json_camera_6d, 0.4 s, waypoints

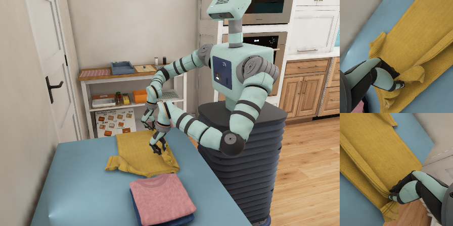R -96 84 1250, 38 81 46, -87 47 -11, 0, tips 13 30 105, 18 40 105, 3 39 105. L -34 172 1025, 38 81 45, 89 -45 6, 0, tips 13 -28 105, 18 -41 105, 6 -41 105. Base. Camera 588, -2 -92 -39
{"right": {"position": [-0.096, 0.084, 1.250], "rotation": [0.301, 0.358, -0.884, -0.875, 0.472, -0.107], "gripper": 0.000, "thumb": [0.013, 0.030, 0.105], "index": [0.018, 0.040, 0.105], "middle": [0.003, 0.039, 0.105]}, "left": {"position": [-0.034, 0.172, 1.025], "rotation": [-0.252, -0.373, 0.893, 0.891, -0.449, 0.064], "gripper": 0.000, "thumb": [0.013, -0.028, 0.105], "index": [0.018, -0.041, 0.105], "middle": [0.006, -0.041, 0.105]}, "base": [0.000, 0.000, 0.000]}

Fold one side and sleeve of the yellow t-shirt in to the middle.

{"right": {"position": [-0.096, 0.085, 1.249], "rotation": [0.302, 0.359, -0.883, -0.874, 0.474, -0.106], "gripper": 0.000, "thumb": [0.016, 0.061, 0.090], "index": [0.015, 0.021, 0.094], "middle": [0.005, 0.029, 0.099]}, "left": {"position": [-0.035, 0.173, 1.025], "rotation": [-0.252, -0.373, 0.893, 0.891, -0.450, 0.063], "gripper": 0.000, "thumb": [0.017, -0.060, 0.091], "index": [0.015, -0.022, 0.095], "middle": [0.004, -0.032, 0.100]}, "base": [0.000, 0.000, 0.000]}
